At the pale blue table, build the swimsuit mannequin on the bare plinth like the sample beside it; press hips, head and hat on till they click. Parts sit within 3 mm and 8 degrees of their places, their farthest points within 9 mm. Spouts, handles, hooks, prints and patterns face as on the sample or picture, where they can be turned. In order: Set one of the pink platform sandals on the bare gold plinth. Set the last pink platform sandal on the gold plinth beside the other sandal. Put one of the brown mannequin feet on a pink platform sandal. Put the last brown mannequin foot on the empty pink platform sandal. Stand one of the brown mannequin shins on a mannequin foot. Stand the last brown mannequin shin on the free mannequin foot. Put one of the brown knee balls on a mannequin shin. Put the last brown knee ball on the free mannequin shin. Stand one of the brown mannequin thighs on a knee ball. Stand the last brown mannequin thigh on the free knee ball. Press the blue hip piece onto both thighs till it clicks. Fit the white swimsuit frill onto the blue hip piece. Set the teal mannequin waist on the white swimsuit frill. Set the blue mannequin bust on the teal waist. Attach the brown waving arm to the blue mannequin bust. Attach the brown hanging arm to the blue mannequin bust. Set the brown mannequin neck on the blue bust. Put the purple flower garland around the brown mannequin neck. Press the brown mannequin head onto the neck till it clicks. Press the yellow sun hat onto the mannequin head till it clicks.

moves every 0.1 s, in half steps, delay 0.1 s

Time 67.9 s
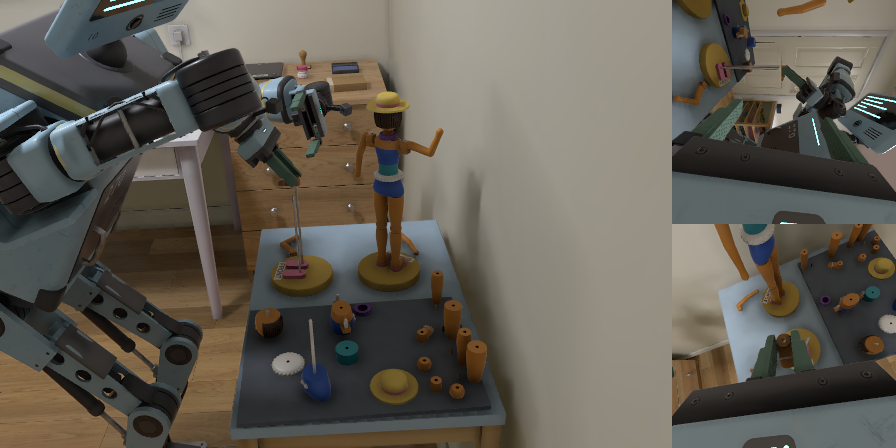C529 R476628524562578492488500401020e457560458 L476625582484507402479402497110e410626655

R500500500
R500500500500502500500
hold
hold
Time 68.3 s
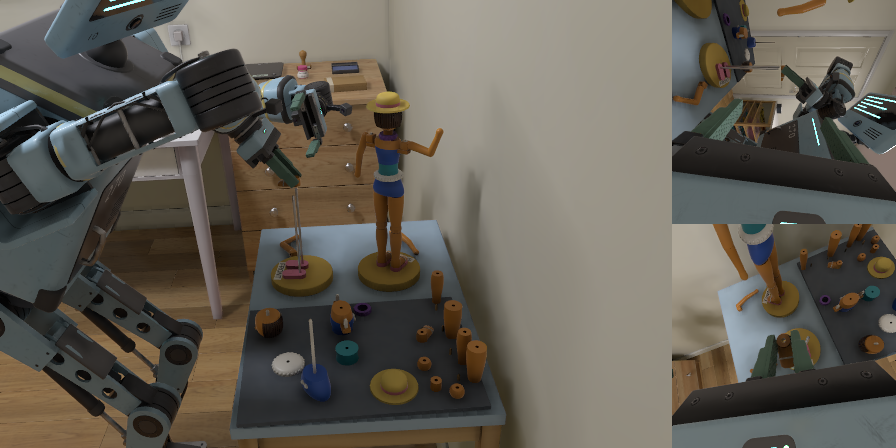C529 R476628524562578492487500401020e457560458 L476625583484507402479402497110e410626655

R500504500500496500500
R500510502500494500500
R500514500
R500514500
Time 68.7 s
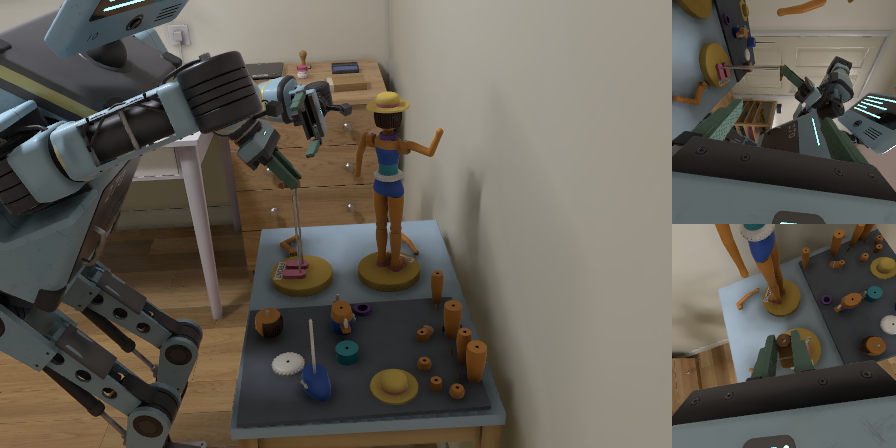C529 R476629524562578493489500401020e458561457 L476625583484507402479402497110e410626655

R500518500
R500528500
R500546500e508524511
R500560500e509532517
